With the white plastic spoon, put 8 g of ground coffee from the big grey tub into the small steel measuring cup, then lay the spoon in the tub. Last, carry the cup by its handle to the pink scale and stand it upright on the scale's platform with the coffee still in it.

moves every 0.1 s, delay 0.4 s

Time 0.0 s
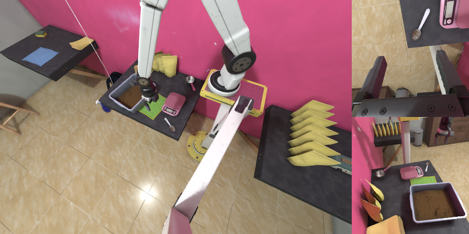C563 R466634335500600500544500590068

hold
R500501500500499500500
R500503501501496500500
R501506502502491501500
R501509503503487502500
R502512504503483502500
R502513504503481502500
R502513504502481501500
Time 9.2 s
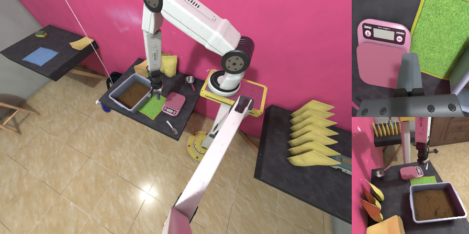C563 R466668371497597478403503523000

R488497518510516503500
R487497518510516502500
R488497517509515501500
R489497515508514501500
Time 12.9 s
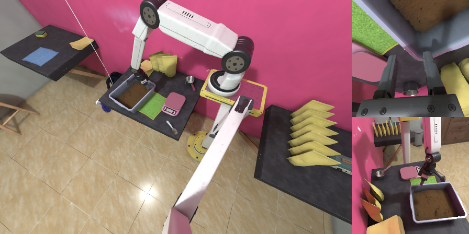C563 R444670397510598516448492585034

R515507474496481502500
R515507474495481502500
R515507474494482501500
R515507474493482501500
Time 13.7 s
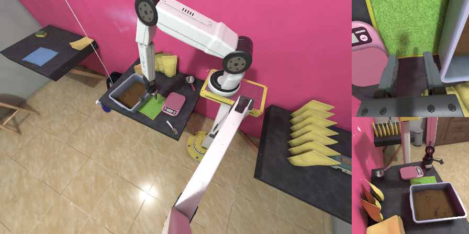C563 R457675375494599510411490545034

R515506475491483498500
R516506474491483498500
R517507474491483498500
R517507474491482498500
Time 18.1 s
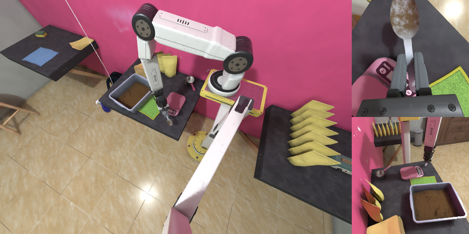C563 R480680342520592465407507464010

R487489527506518503500
R488491526506518504500
R488492524506518506500
R488494523507517506500
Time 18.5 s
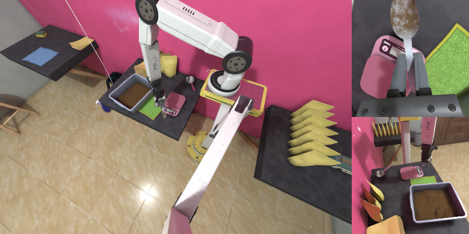C563 R474673355514594470401511491010

R488495522508516506500
R488496521509516506500
R488497520509516505500
R488497520509516504500
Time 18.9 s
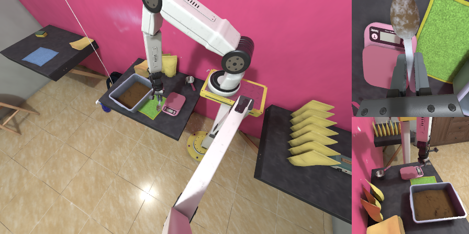C563 R469669366501597476402505518010

R487497521510517503500
R486497520510517501500
R485497518510516501500
R486497517509515500500
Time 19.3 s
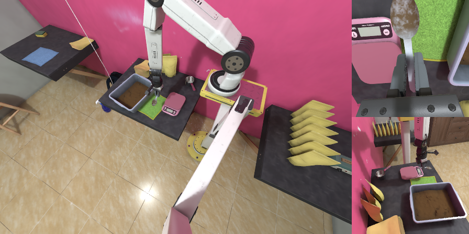C563 R464667375488599490409494541010

R488497515507513499500
R489498513505511497500
R488498512504511497500
R486498514504513496500
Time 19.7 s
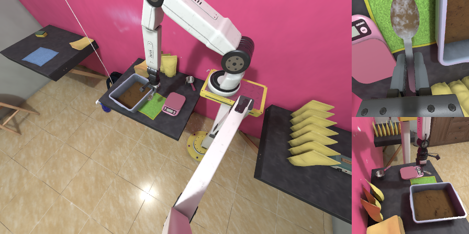C563 R458666384485599507421484560010

R486497515503514495500
R485497517502515494500
R482498518500517493500
R481499520497517493500
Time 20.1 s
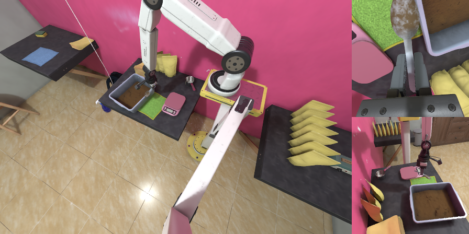C563 R453665389490598518432480571010

R481502520493517494500
R482510519491515495500
R484522516491513497500
R490532512493509498500
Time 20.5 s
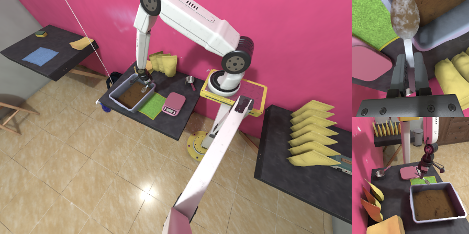C563 R447663397503598522448483584010

R495536506
R499532502
R500523500
R500513500
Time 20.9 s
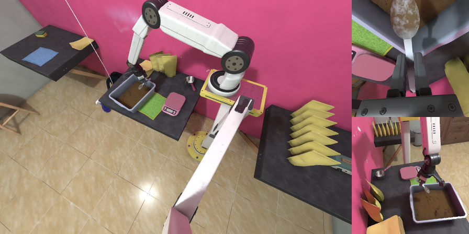C563 R439668404514599508467497594010

hold
hold
hold
R498502500500500501500
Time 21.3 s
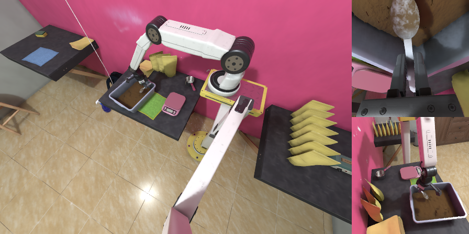C563 R438681406515599505470500595010

R497505499
R496510498499500502500
R494514498499500503500
R492517498499501504500
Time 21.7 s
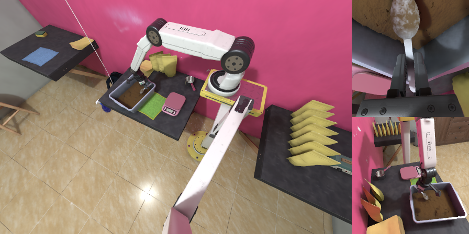C563 R438682406515599505470500595010

R491517497498500505500
R489515496497500509500
R488513496496500512500
R485509496497500510500
